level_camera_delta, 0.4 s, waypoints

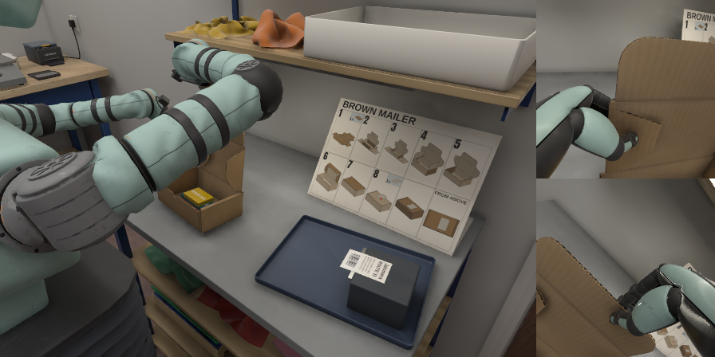R -108 366 893, 0 100 0, 70 0 71, 0, tips 13 32 104, 18 42 105, 6 42 105. L -188 461 949, 56 62 -54, -60 -15 -79, 1, tips 12 -35 101, 18 -48 103, 4 -50 103. Base. Camera 1415, 0 52 85, 100 1 0

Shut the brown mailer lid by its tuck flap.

R498499501500500500501t506527487i498482491m498490495 L498502497513515488499t500498500i500501499m500501499 B500500500
